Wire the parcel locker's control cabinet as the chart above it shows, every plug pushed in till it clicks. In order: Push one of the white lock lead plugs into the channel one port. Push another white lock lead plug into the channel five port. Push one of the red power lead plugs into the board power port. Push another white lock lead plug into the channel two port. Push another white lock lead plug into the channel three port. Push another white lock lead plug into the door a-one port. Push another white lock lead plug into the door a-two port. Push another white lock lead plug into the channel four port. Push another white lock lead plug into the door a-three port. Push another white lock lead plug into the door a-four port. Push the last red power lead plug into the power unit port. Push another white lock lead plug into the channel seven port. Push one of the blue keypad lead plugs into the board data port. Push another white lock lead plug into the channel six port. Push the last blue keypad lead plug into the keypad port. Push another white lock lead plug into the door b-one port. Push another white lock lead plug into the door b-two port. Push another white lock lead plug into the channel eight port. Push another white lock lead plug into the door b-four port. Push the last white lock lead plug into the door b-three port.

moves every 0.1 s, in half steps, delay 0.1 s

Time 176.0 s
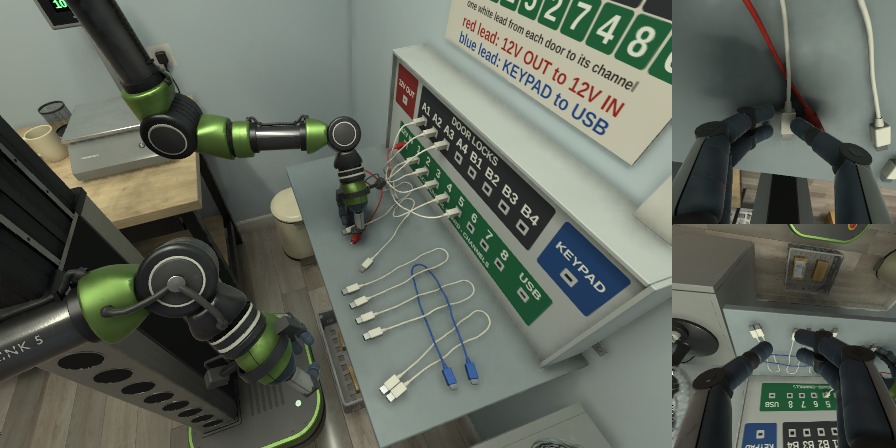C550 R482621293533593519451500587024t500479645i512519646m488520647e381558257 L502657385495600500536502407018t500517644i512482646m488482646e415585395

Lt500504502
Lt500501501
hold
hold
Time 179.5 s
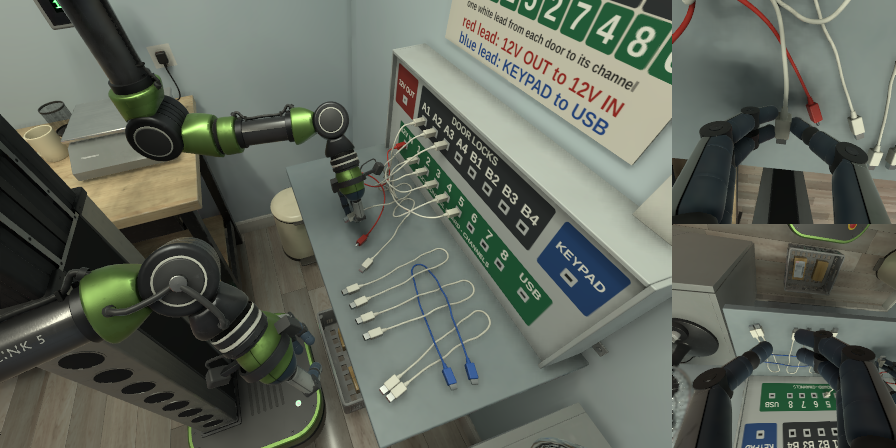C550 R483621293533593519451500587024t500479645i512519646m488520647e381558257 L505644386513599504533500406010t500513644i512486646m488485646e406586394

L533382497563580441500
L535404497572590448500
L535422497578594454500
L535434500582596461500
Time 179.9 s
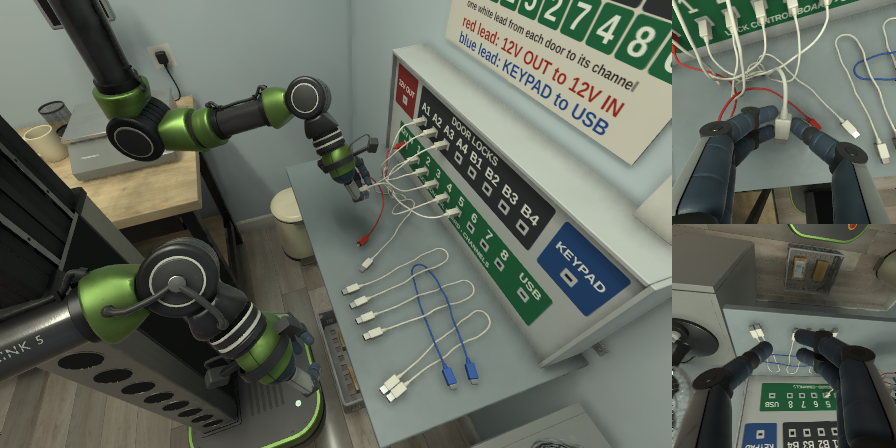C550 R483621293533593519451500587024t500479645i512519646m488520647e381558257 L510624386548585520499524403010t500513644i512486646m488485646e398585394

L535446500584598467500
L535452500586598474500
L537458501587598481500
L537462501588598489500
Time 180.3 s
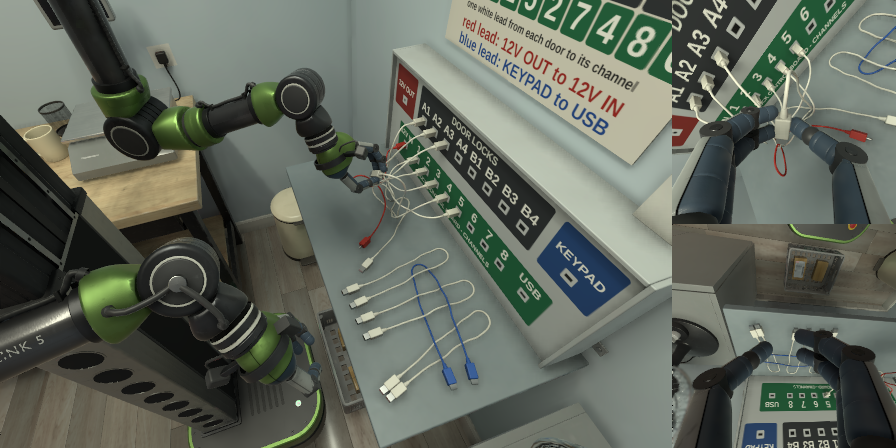C550 R483621293533593519451500587024t500479645i512519646m488520647e381558257 L517614386575563521463566434010t500513644i512486646m488485646e398585395

L540468501589598496500
L540472501589598504500
L542476501587598511500
L544478503587596520500
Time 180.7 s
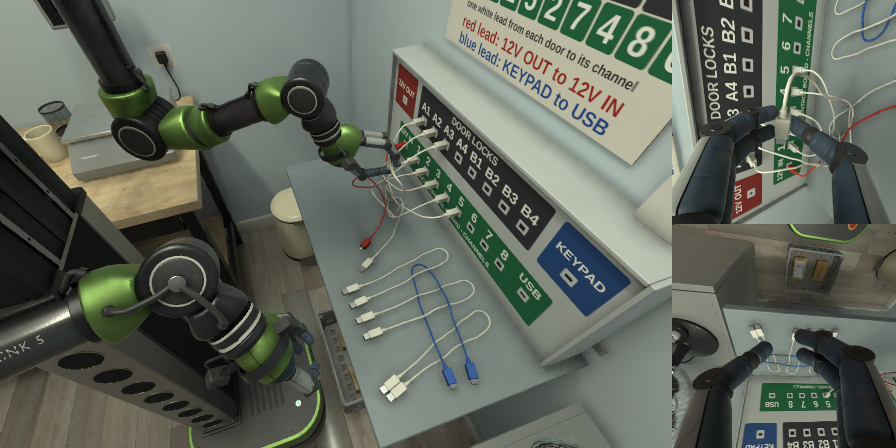C550 R483621293533593519451500587024t500479645i512519646m488520647e381558257 L523608386585552505448585497010t500513644i512486646m488485646e402586395

L547482503587596528500
L552486503587594537500
L558490503585590549500t500486494i500513495m500513495
L565494505579584560500
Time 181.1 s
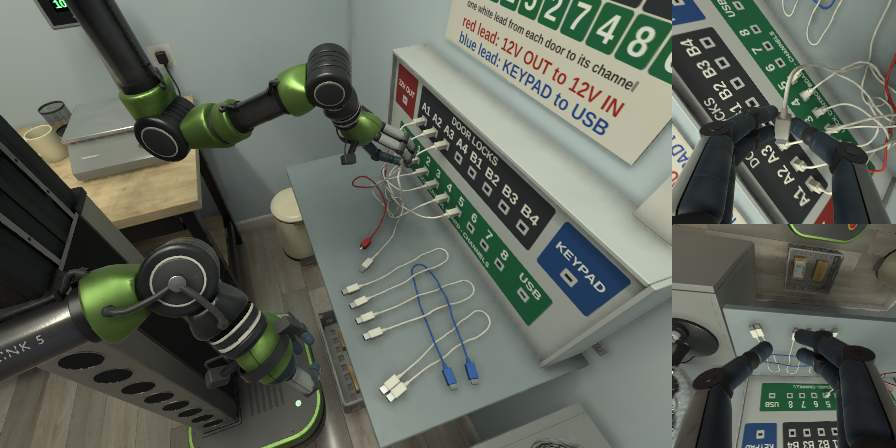C550 R483621293533593519451500587024t500479645i512519646m488520647e381558257 L530605386576564489454565561010t500513644i512486646m488485646e415585393

L576502508570572569500
L586512513554554570500
L582514514538534561500
L566514515521518546500
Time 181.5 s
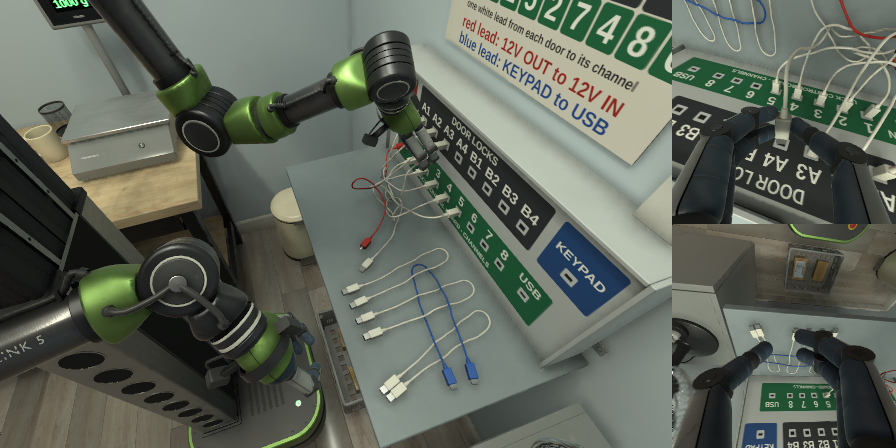C550 R483621293533593519451500587024t500479645i512519646m488520647e381558257 L542606387545589493473521594010t500513644i512486646m488485646e440579388

L543508514510506529500
L522504509
hold
hold
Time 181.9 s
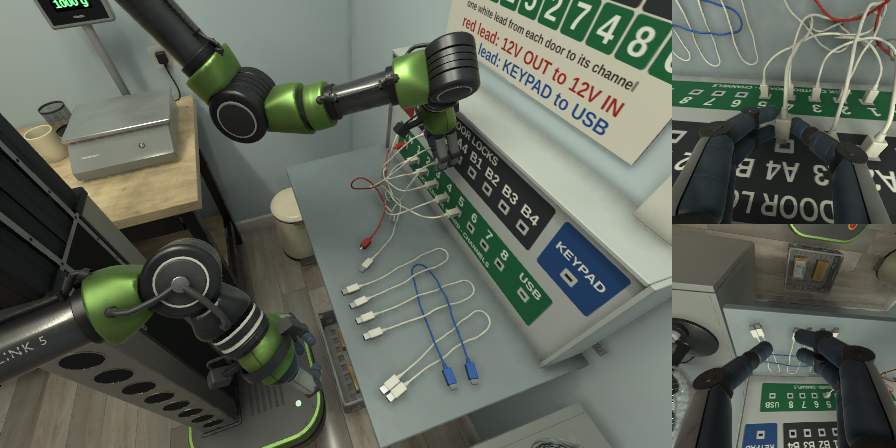C550 R483621293532593519451500587024t500479645i512519646m488520647e381558257 L551609389525597500477506597010t500513644i512486646m488485646e457570386

hold
hold
hold
L503502503
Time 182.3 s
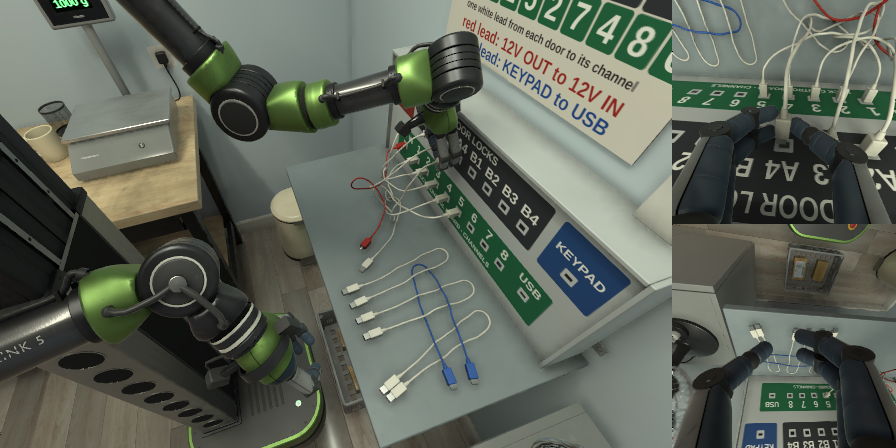C550 R483621293533593519451500587024t500479645i512519646m488520647e381558257 L551609389525597500477506597010t500513644i512486646m488485646e457570386

L505502506499498501500
L507504507497498503500
L508504509496498504500
L508504506
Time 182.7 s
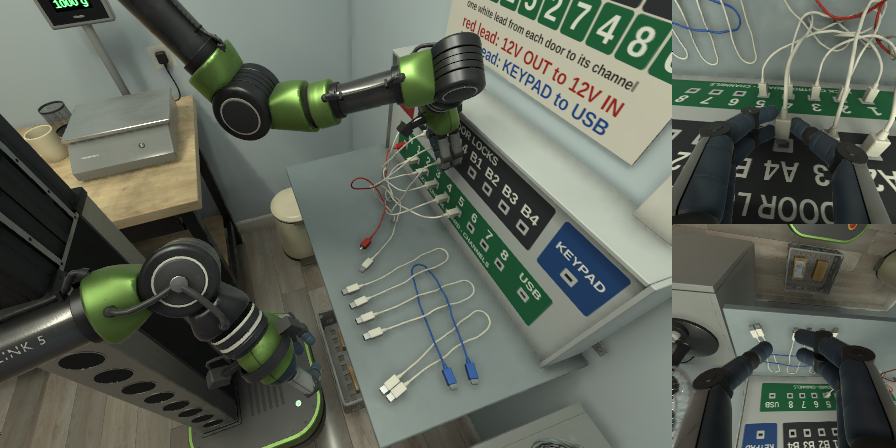C550 R483621293532593519451500587024t500479645i512519646m488520647e381558257 L552609390525597499476506597010t500513644i512486646m488485646e458570386

L508500506
L510500505
L511498506
L511498506
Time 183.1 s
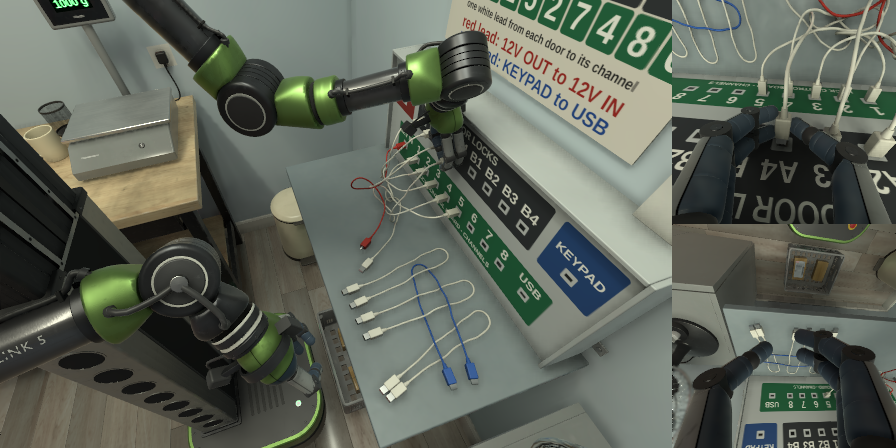C550 R483621293532593519451500587024t500479645i512519646m488520647e381558257 L553610391523597498476507597010t500513644i512486646m488486646e461568387

L511498506
L510498505
hold
hold
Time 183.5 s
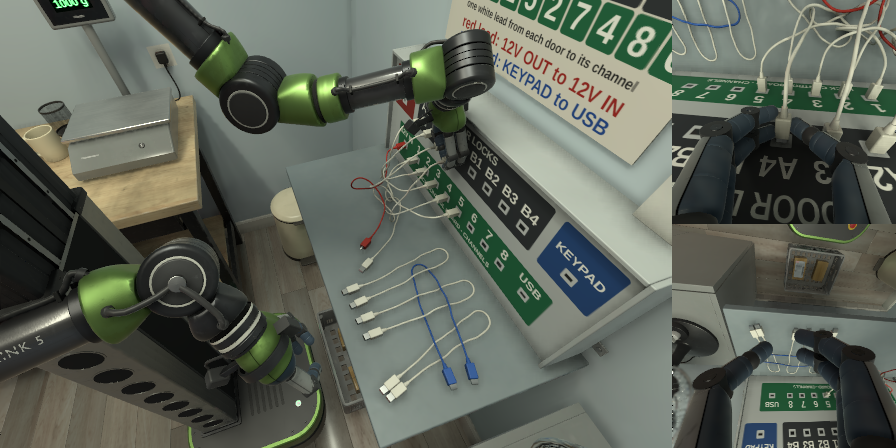C550 R483621293533593519451500587024t500479645i512519646m488520647e381558257 L555610391523597498476508597010t500513644i512486646m488486646e462567387

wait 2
Lt500479490i500520491m500519492
L506498503t500474486i500524488m500523489
L513498505
L518498508t500474486
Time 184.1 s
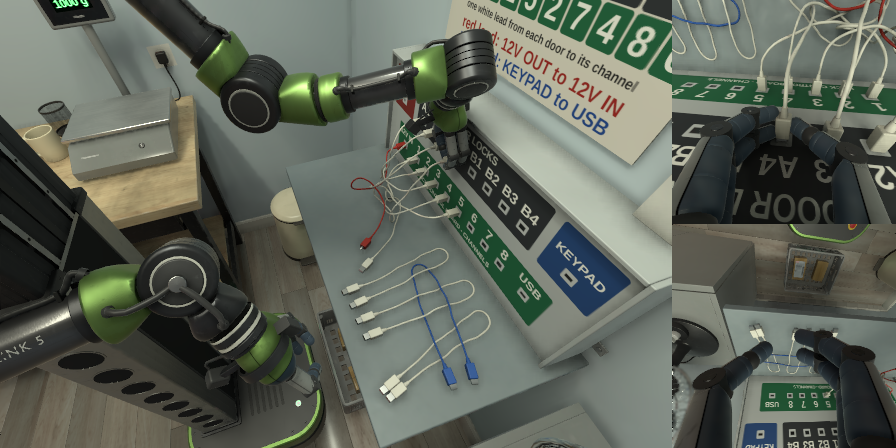C550 R483621293533593519451500587024t500479645i512519646m488520647e381558257 L555610392523597498476508597009t500513644i512486646m488486646e462567387

L525498509
L528498509
L527498508
L521498508t500472484i500522490m500521490
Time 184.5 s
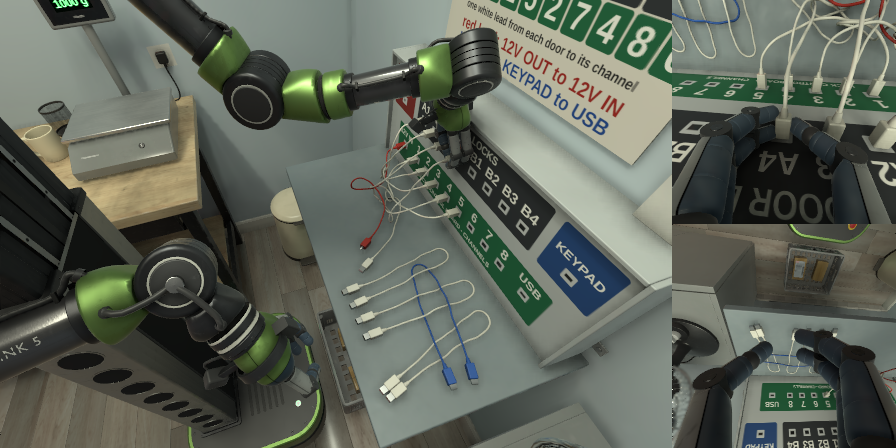C550 R482621293533593519451500587024t500479645i512519646m488520647e381558257 L556610392522598498476507597009t500513644i512486646m488486645e464565387

L510498505
L501498501
L499498501500498497500
hold
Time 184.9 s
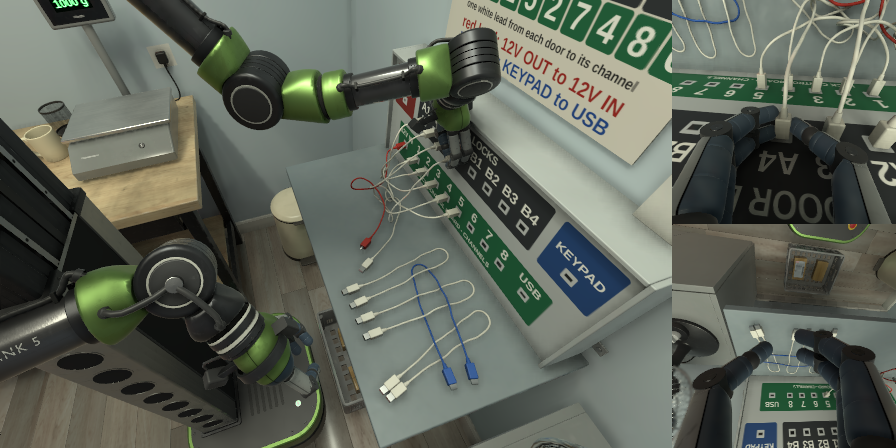C550 R482621293533593519451500587024t500479645i512519646m488520647e381558257 L556610392522597498476508597009t500513644i512486646m488486645e464565387

hold
hold
L501498501
hold
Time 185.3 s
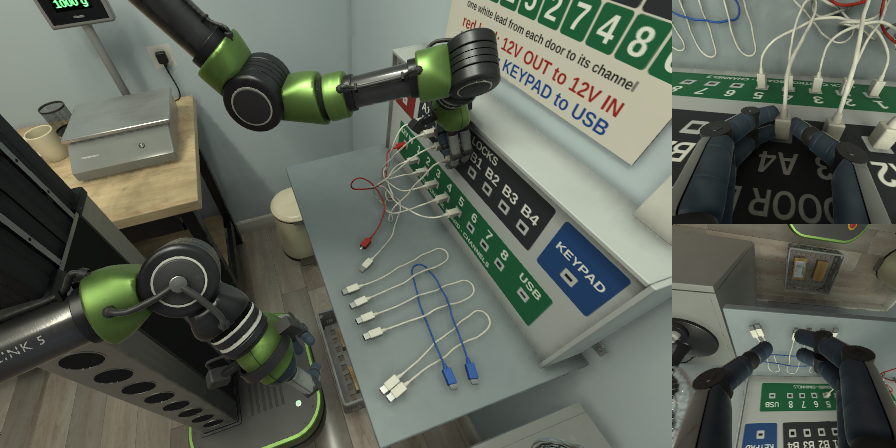C550 R483621293533593519451500587024t500479645i512519646m488520647e381558257 L556610392523597498475508597009t500513644i512486646m488486645e463566387

Lt500479489i500517493m500517493
L500498500t500492497i500506498m500506498
L497496500t500501500i500499500m500499500
L493488498500500492500t500502500i500498500m500498500
L483474497496500481500t500503500i500497500m500497500
L462460489491494462500
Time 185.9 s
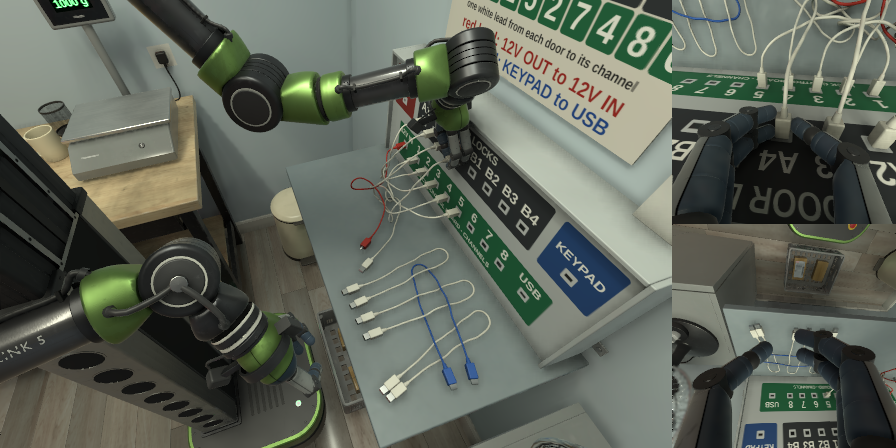C550 R483621293532593519451500587024t500479645i512519646m488520647e381558257 L556609392525597498476508597014t500515645i512484646m488484646e463566387

L438450484482484443500m500498500
L421456481467464427500t500501500m500499500
L417466479449444419500t500503500i500499500m500499500
L420480479433428420500i500499500m500499500
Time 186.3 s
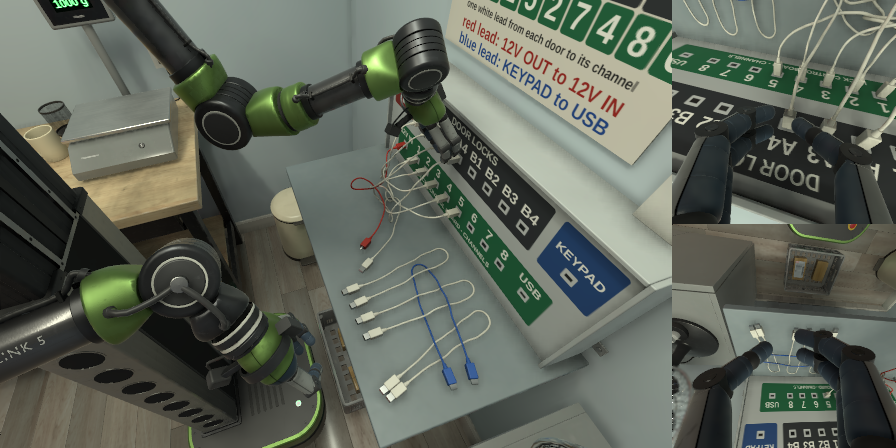C550 R483621293532593519451500587024t500479645i512519646m488520647e381558257 L549602389553585493471527592018t500517644i512482646m488482646e447576388

L427492481422418428500t500503501
L435500481414412441500t500502501i500499500m500499500
L440506480408408449500
L445510480405406460500
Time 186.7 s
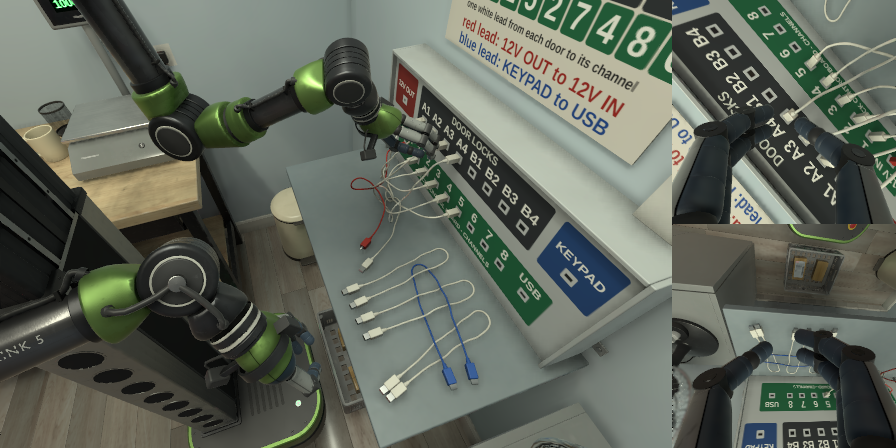C550 R483621293533593519451500587024t500479645i512519646m488520647e381558257 L539600386584554495457572554022t500520645i512481646m488481646e421584392

L447514481402406469500
L450516481400406479500
L452520482397406487500
L457522483397406495500
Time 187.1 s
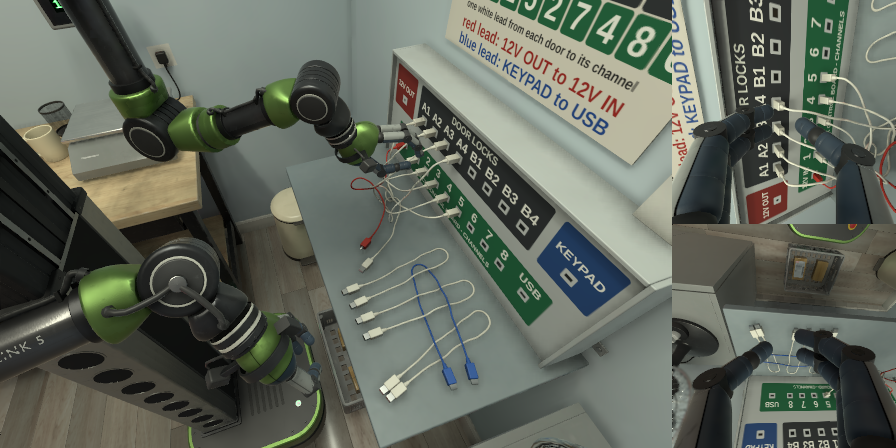C550 R483621293533593519451500587024t500479645i512519646m488520647e381558257 L531602383590541515461591487023t500521645i512481646m488481646e407586394

L459526483397406501500
L461528485398406508500
L461532485398408514500
L464536485399408521500
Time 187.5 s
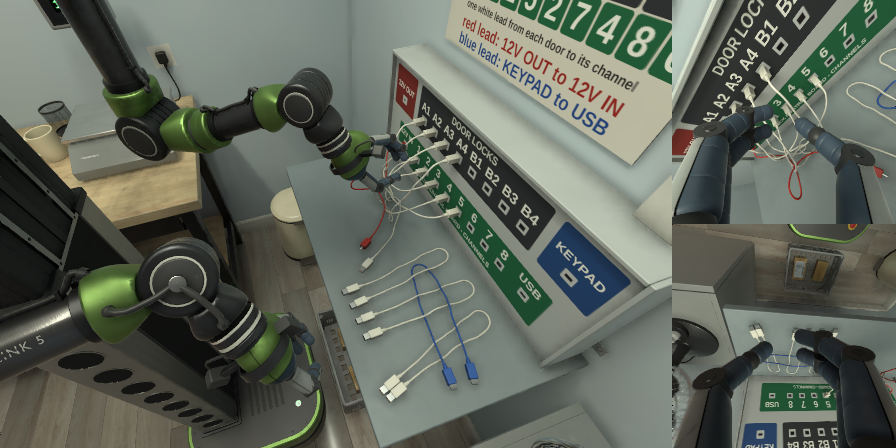C550 R483621293533593519451500587024t500479645i512519646m488520647e381558257 L524607380574558533488560421023t500521645i512481646m488481646e403586395

L465540486400408525500
L469546488401408532500
L471556489404408538500
L471568489407408547500
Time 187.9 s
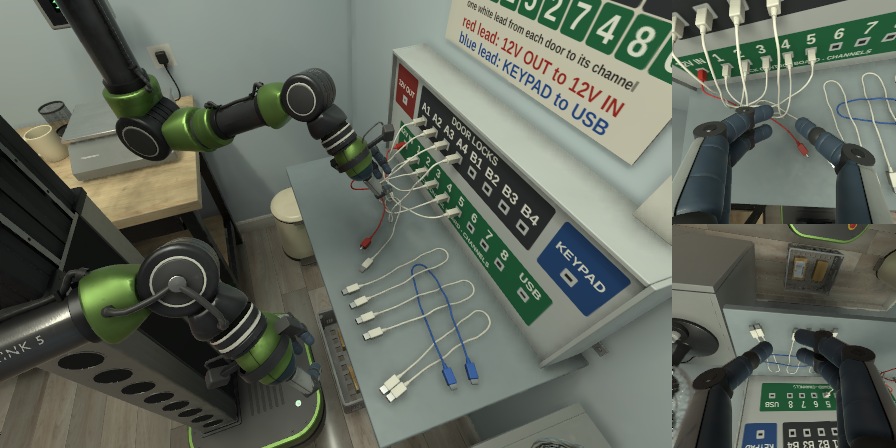C550 R483621293533593519451500587024t500479645i512519646m488520647e381558257 L519613378551582527522518404023t500521645i512481646m488481646e404586395

L471584489412410552500
L472610491425418560500
L476632492439430563500
L483638494460452560500
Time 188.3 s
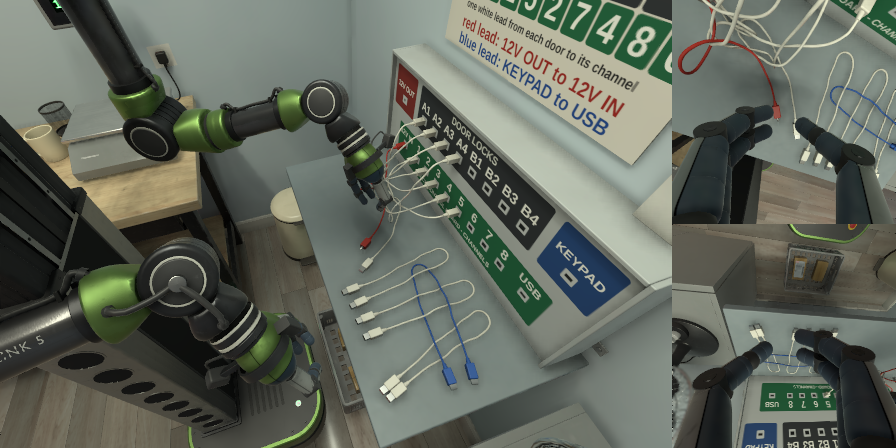C550 R483621293533593519451500587024t500479645i512519646m488520647e381558257 L513631376512599498568490427023t500521645i512481646m488481646e409586394

L490628495479472550500
L494600497492488535500
L496570498498496524500
L497540500
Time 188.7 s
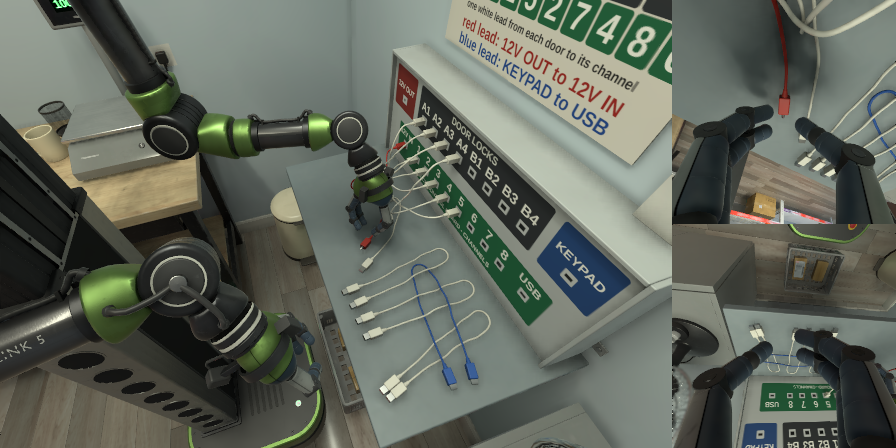C550 R483621293532593519451500587024t500479645i512519646m488520647e381558257 L511649375489599489577501436023t500521645i512481646m488481646e418585394

L497518500
hold
hold
hold
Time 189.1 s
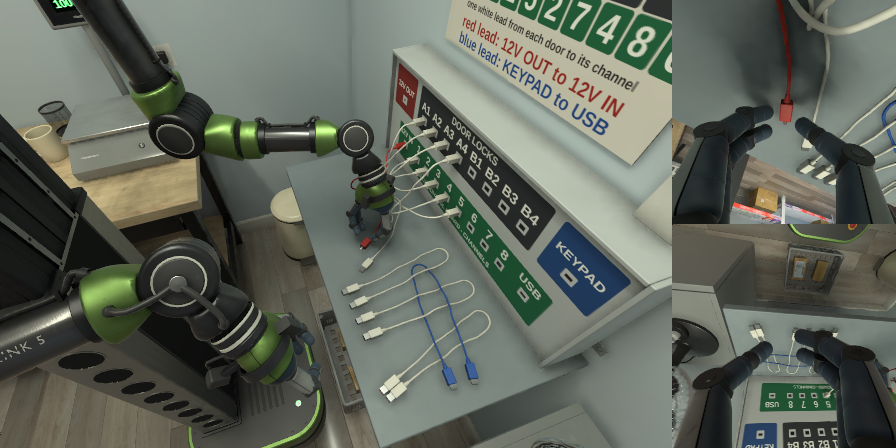C550 R483621293533593519451500587024t500479645i512519646m488520647e381558257 L511651375487598489577503436023t500521645i512481646m488481646e419585394

L497510497500500500500m500499500
L497520494t500496499i500502500m500502500
L497532494t500499500i500501500m500501500
L499538496t500496498i500503499m500503499
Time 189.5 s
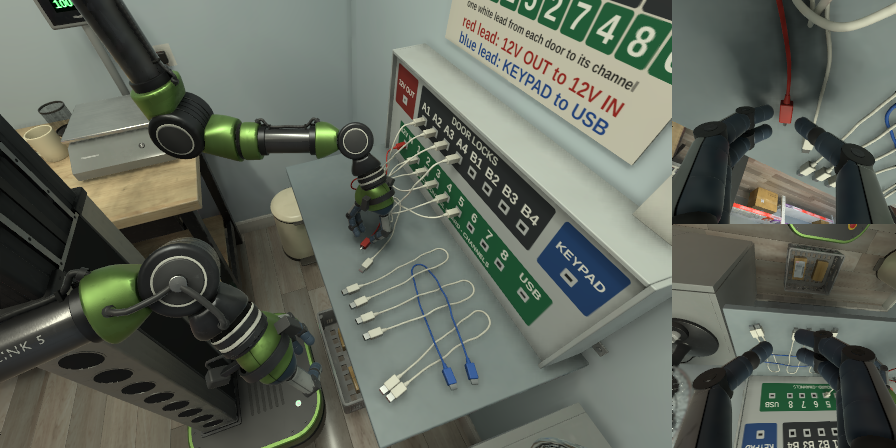C550 R483621293533593519451500587024t500479645i512519646m488520647e381558257 L511654374487598489577503436020t500519645i512482646m488481646e420585394

L499534499t500501500i500499500m500499500
L499526499i500500501m500500501
L499514501t500502501i500499501
hold
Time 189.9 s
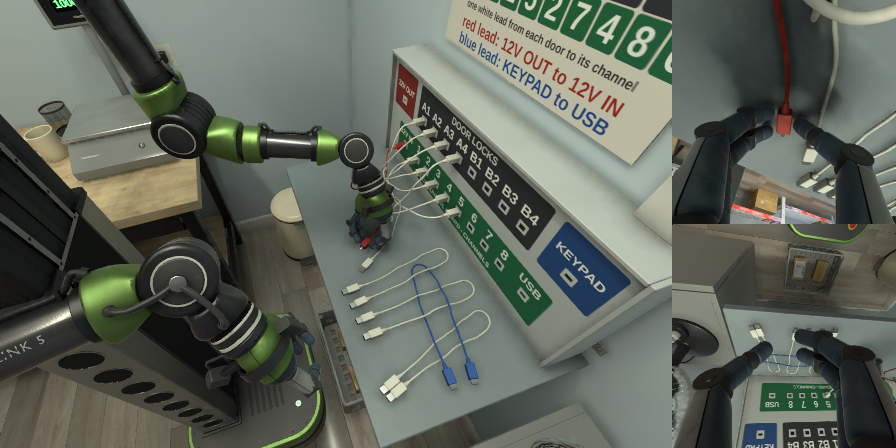C550 R483621293533593519451500587024t500479645i512519646m488520647e381558257 L511658374487598489577503436020t500519645i512481646m488481646e420585394

hold
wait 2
Lt500496500i500504500m500506499
hold
Lt500496500m500505500
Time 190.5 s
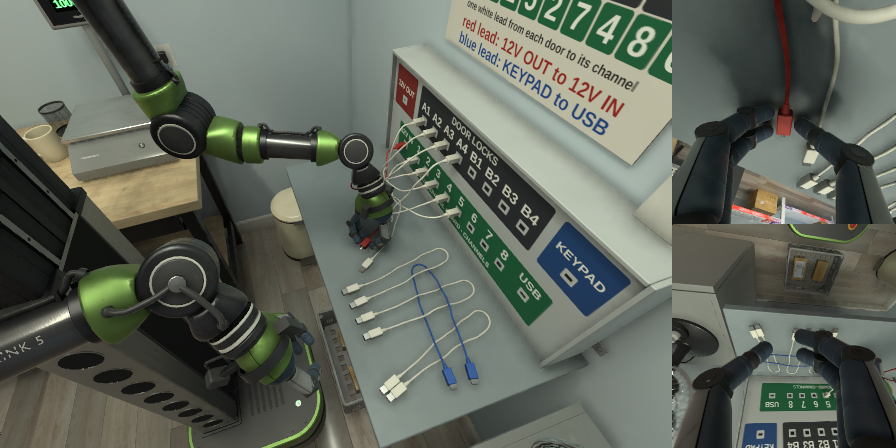C550 R483621293533593519451500587024t500479645i512519646m488520647e381558257 L511658374487599489577503437018t500518645i512482646m488484647e420585394

L500504500t500496500i500504500m500505500
Lt500501500i500504500m500499500
Lt500501500
Lt500494498i500504499m500505498
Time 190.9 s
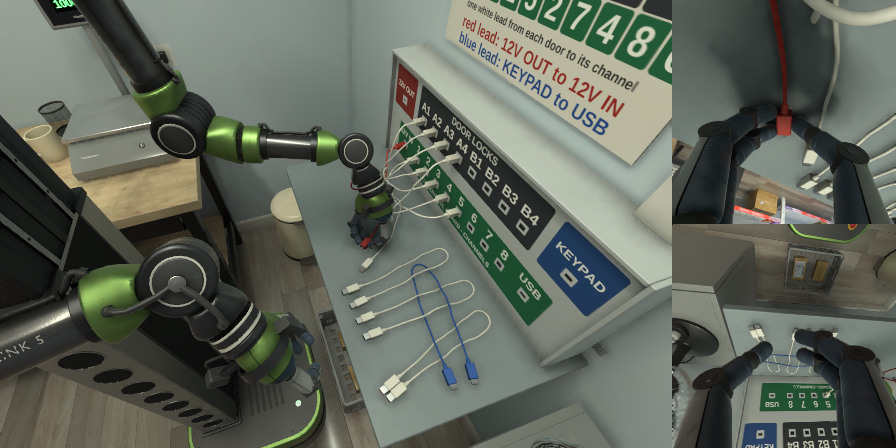C550 R483621293533593519451500587024t500479645i512519646m488520647e381558257 L511658374487599489577503437013t500516646i512484646m488486647e421585394

Lt500487495i500508497m500511496
Lt500482492i500512495m500515494
Lm500514495
Lt500485493
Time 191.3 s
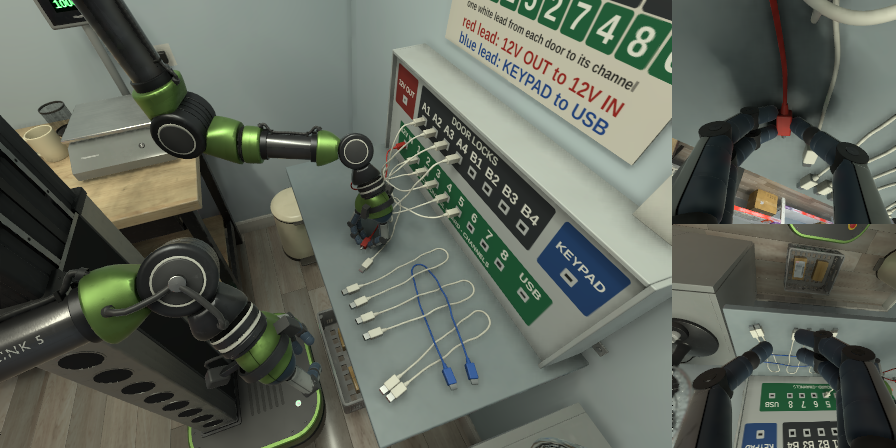C550 R483621293533593519451500587024t500479645i512519646m488520647e381558257 L511658374487599489577503437011t500514644i512486646m488487646e421585394

hold
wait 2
L499494501499500499500
L499482501497500494500
L498456504499500487500
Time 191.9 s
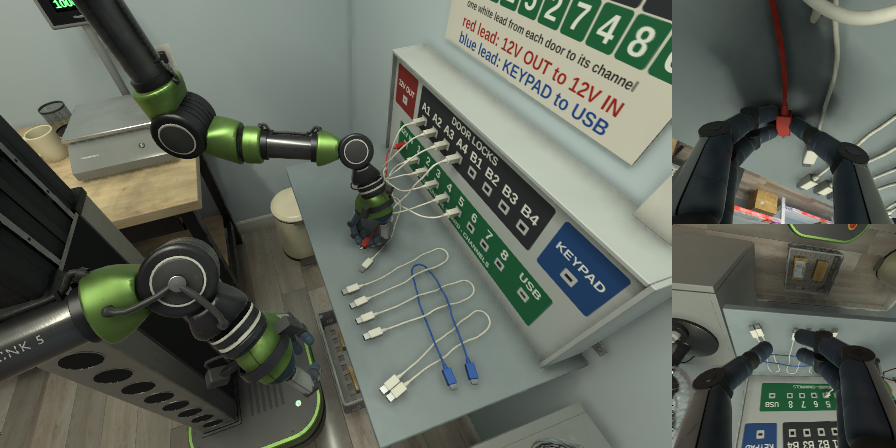C550 R483621293533593519451500587024t500479645i512519646m488520647e381558257 L511658374487599489577503437010t500514644i512485646m488487646e420585394

L497426508501498477500t500491497i500508498m500510496
L497396520505504465500
L499370534517514451500
L501362548537532443500t500488495i500509496m500512495
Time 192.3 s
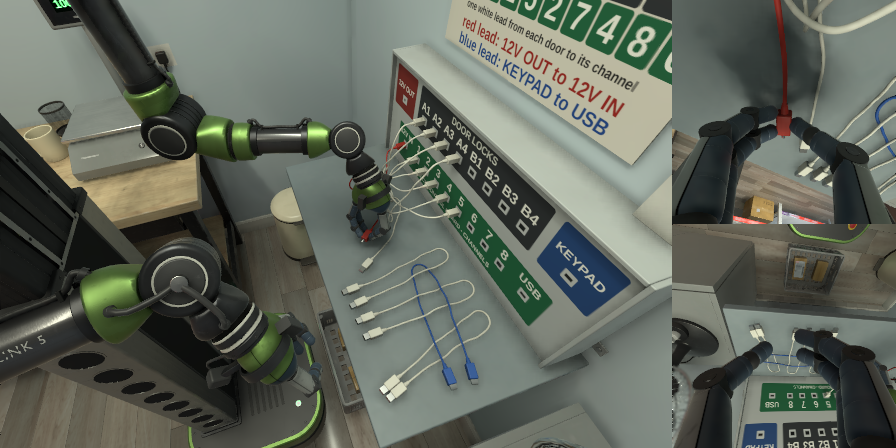C550 R483621293532593519451500587024t500479645i512519646m488520647e381558257 L511649375497599489577495437011t500514645i512485646m488487646e413585394

L504370560558552440500t500486494i500510496m500513495
L505390564575566443500t500485493i500511495m500514494
L505410567588576450500i500511496
L504426565593580459500
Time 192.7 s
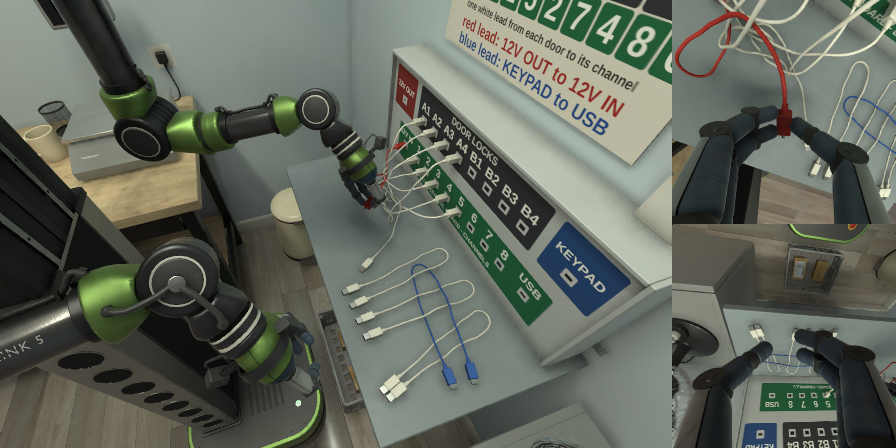C550 R483621293533593519451500587024t500479645i512519646m488520647e381558257 L513629384528595511558492419010t500514645i512486646m488487646e401586394

L504440565597582466500t500488495i500509496m500512495
L504450565600582475500t500491496i500508497m500510496
L505456567601582482500
L505460567602584489500
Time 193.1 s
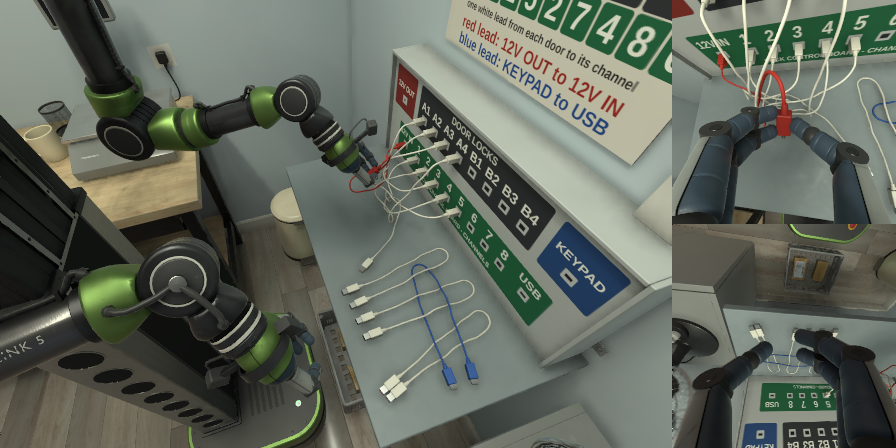C550 R483621293533593519451500587024t500479645i512519646m488520647e381558257 L514617397560570538516536408011t500514644i512486646m488487646e392585395

L505466569602584495500
L505470572602584503500
L505472572602584509500
L505474575601584517500t500488496i500509497m500511496
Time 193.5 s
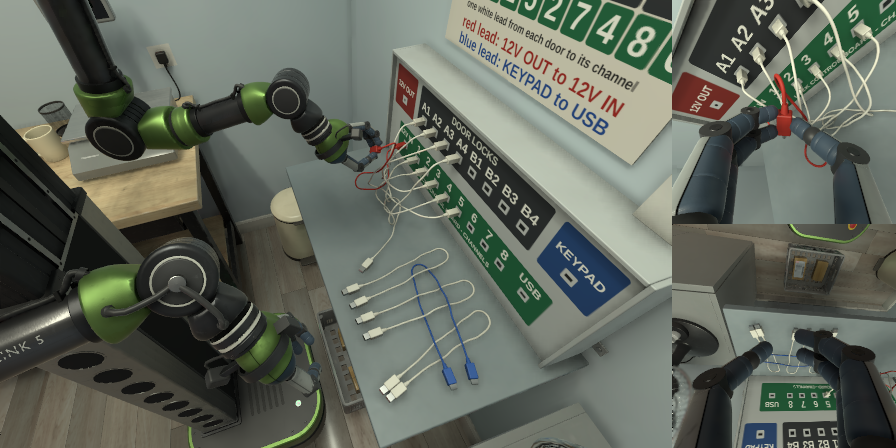C550 R483621293533593519451500587024t500479645i512519646m488520647e381558257 L515612406578548539486575435011t500515644i512486646m488487646e389584394

L506478577600584524500t500487495i500510496m500513495
L508480578597584533500t500485494i500511496m500514494
L508482578594584541500
L510484581589584548500
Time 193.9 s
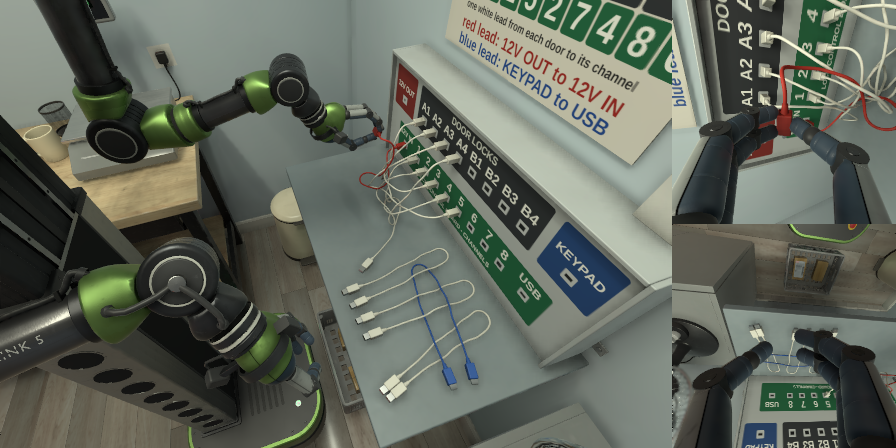C550 R483621293533593519451500587024t500479645i512519646m488520647e381558257 L517607418589539523460592496011t500514644i512486646m488487646e391584392

L512486582585584555500
L514488583580584562500
L517488583574584570500
L523494583567582577500
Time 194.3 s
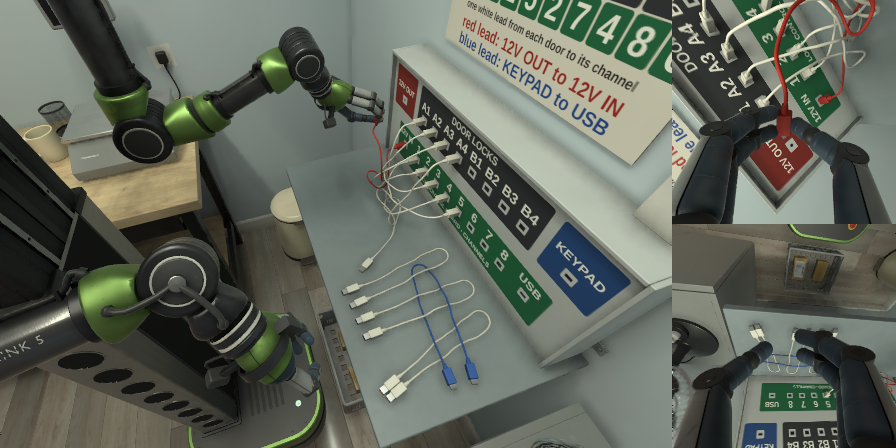C550 R483621293533593519451500587024t500479645i512519646m488520647e381558257 L519605430582556505451567556010t500514644i512486646m488487646e402586393

L531496586558580585500
L541504585545570586500
L555512582530556582500
L559514568516538567500
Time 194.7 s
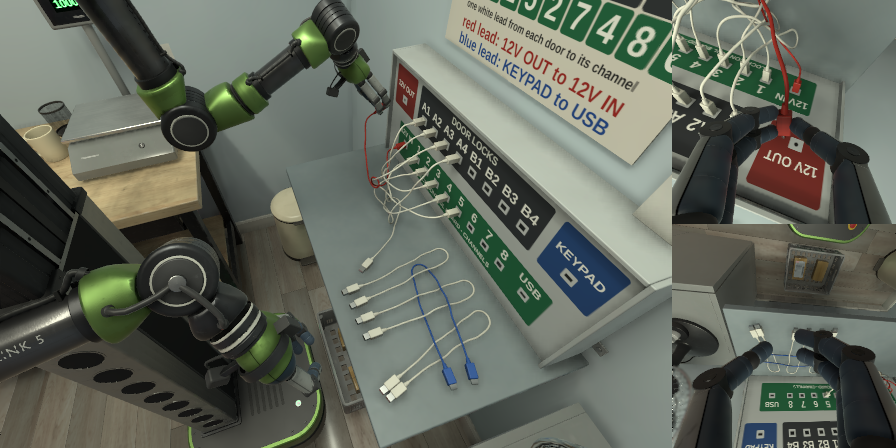C550 R483621293533593519451500587024t500479645i512519646m488520647e381558257 L523606443552586499465522591010t500514644i512486646m488487646e424584401

L552514550507522545500
L536508529502510526500
L518504513500504511500
Lt500488496i500509497m500512495
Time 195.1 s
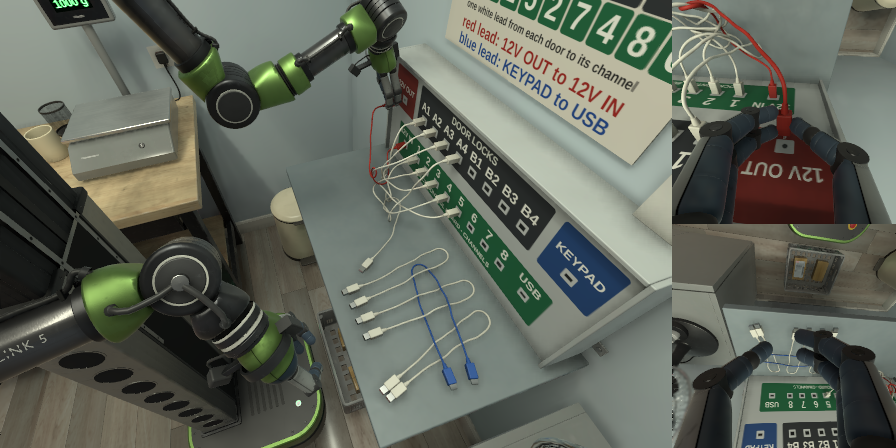C550 R483621293532593519451500587024t500479645i512519646m488520647e381558257 L531609452523597498477507597010t500514644i512486646m488487646e444577408

Lt500491497i500508497m500510496
hold
hold
hold
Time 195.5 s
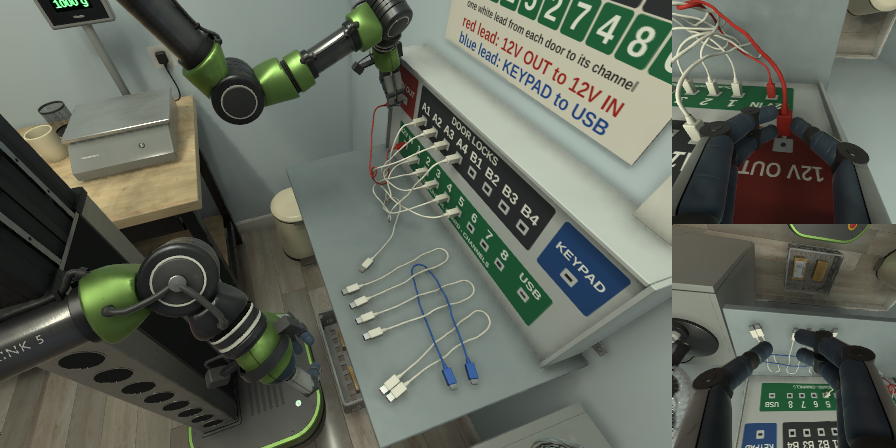C550 R483621293533593519451500587024t500479645i512519646m488520647e381558257 L532609453522598498477507597011t500515645i512486646m488487646e445576408

hold
L503496500504502499500
L508496500507506499500
L511496503
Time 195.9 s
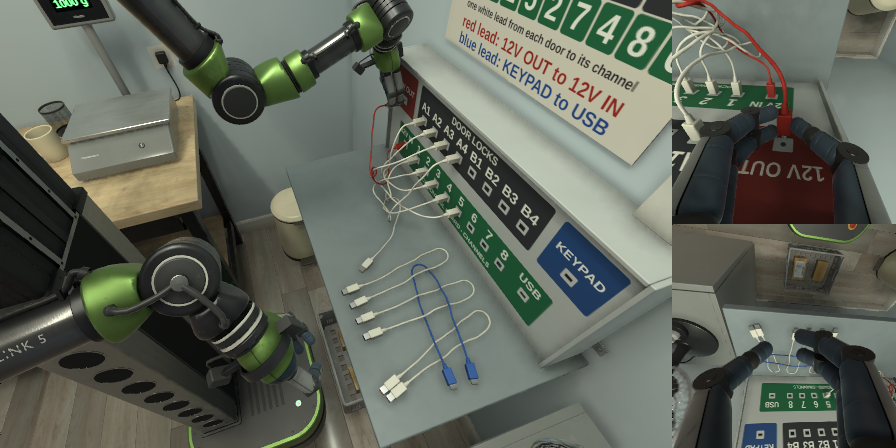C550 R483621293532593519451500587024t500479645i512519646m488520647e381558257 L532609453522598498477507597011t500515645i512486646m488487646e445576408

L511496503
L511498503
L508498503
L508498503
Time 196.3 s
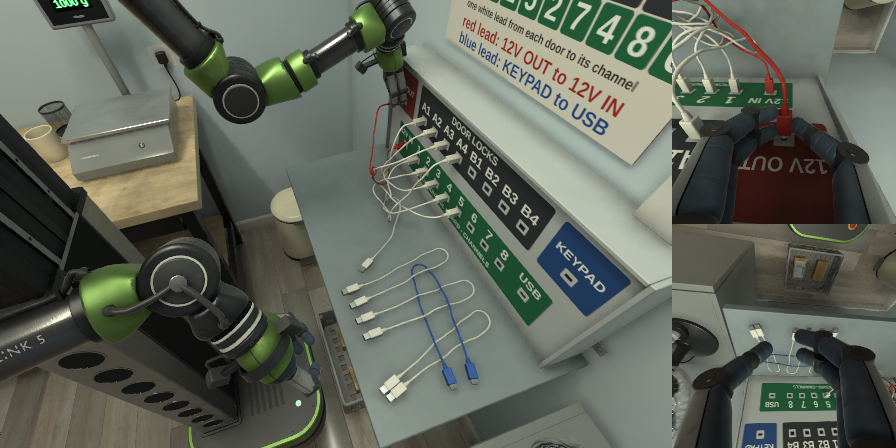C550 R483621293533593519451500587024t500479645i512519646m488520647e381558257 L534609454522598500480504598011t500515645i512486646m488487646e447575408

L506498503
L504498502t500489496m500511496
Lt500487495i500509497m500512495
Lt500486494i500510496m500513494
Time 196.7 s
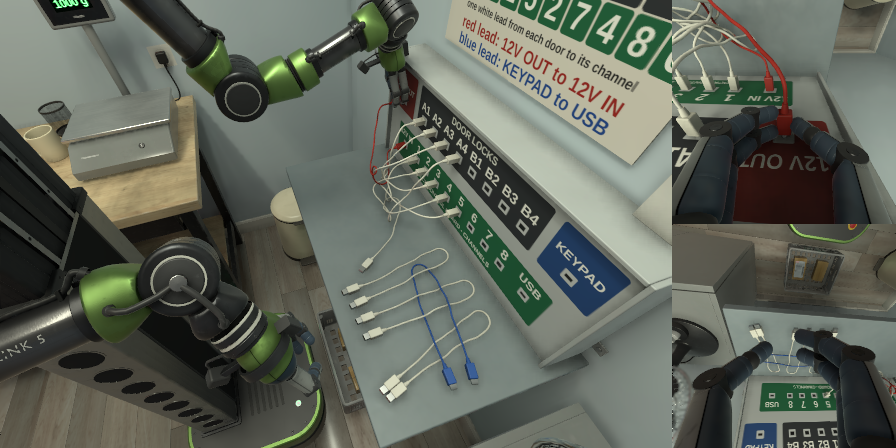C550 R483621293533593519451500587024t500479645i512519646m488520647e381558257 L535609454522598500480504598011t500515645i512486646m488488646e448575409

Lt500485494i500511496m500514494
Lt500486494
hold
hold
L503498500
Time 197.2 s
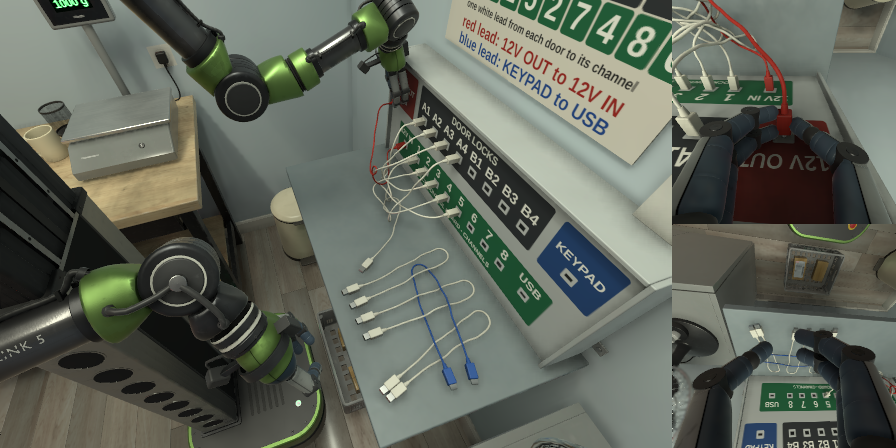C550 R483621293533593519451500587024t500479645i512519646m488520647e381558257 L535609454522598500480504598010t500514645i512486646m488488646e448575409

L504498502t500478489i500518492m500520491
L511498503t500473485i500522490m500523488
L517498506m500524488
L524498508
L527498508
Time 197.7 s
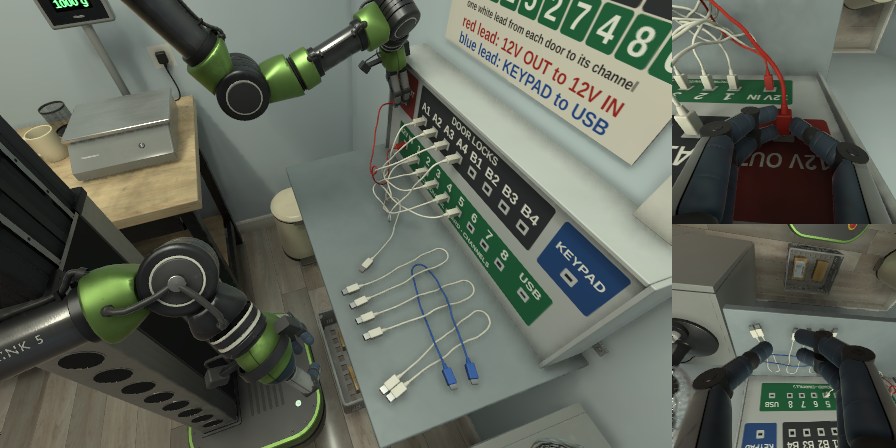C550 R483621293533593519451500587024t500479645i512519646m488520647e381558257 L536609454521598500480504598009t500513644i512486646m488488646e449574409

L527498508
L520498506t500473484m500523489
L511498503
L500498500
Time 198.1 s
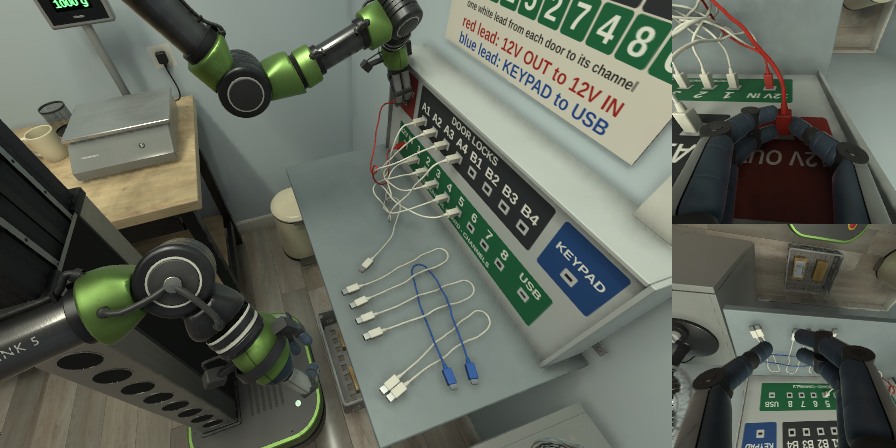C550 R482621293533593519451500587024t500479645i512519646m488520647e381558257 L537609455521598500480504598009t500513644i512486646m488488646e450573410

L499498499
L499498499
hold
hold
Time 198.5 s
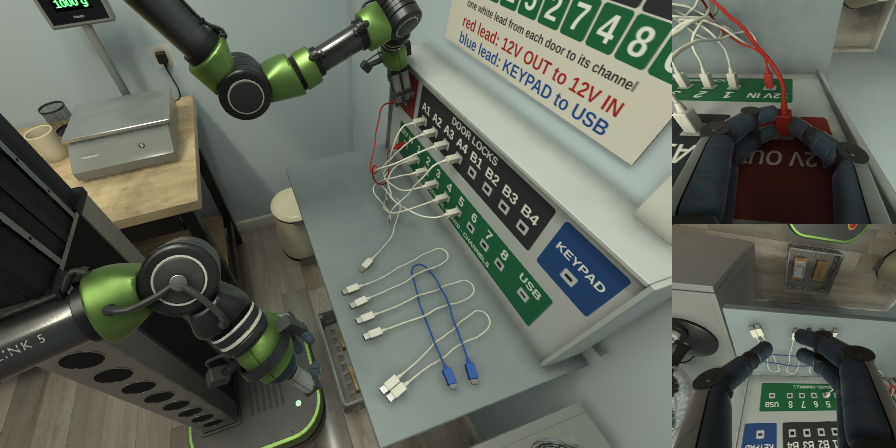C550 R483621293533593519451500587024t500479645i512519646m488520647e381558257 L537609455522598500480504598009t500513644i512486646m488488646e449574409

hold
L499498499t500478488i500518492m500519491
Lt500491496i500507497m500508497
L492500497t500501500i500499500m500499500
L487504495t500502500i500498500m500498500
L486504494i500498500m500498500
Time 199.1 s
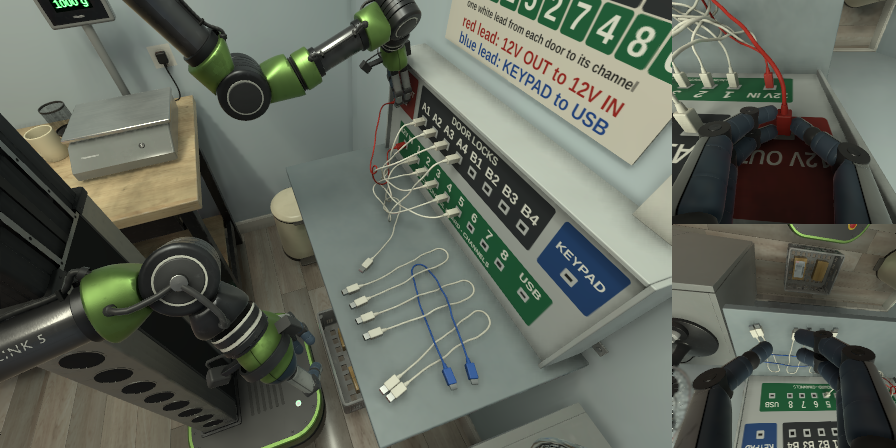C550 R483621293532593519451500587024t500479645i512519646m488520647e381558257 L536609454522597501480504598013t500515644i512484646m488486646e449574409

hold
hold
hold
hold
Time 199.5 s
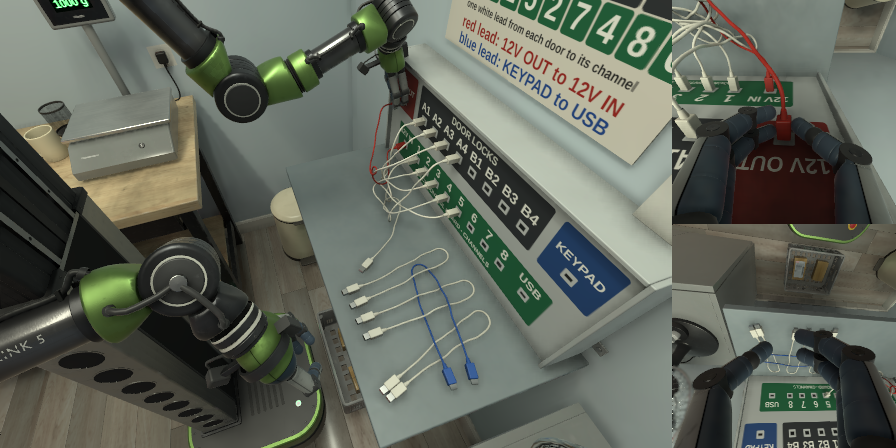C550 R483621293533593519451500587024t500479645i512519646m488520647e381558257 L535610454522597501480504598015t500516644i512483646m488485646e447575409

Li500501500
Lt500503501i500503500m500503500
Lm500504500
Li500503500
Li500503501m500499500
L499500501i500503501m500499500
Li500504501
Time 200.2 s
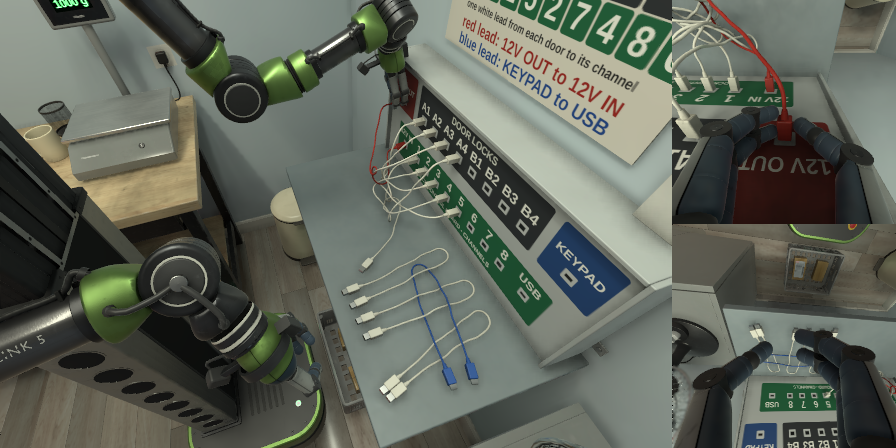C550 R483621293533593519451500587024t500479645i512519646m488520647e381558257 L535610454522598500480504598015t500519645i512486646m488487647e447575409

Li500505500
Lt500495498i500505498m500505498
Lt500483493i500513493m500514494
Lt500474487i500521489m500522490
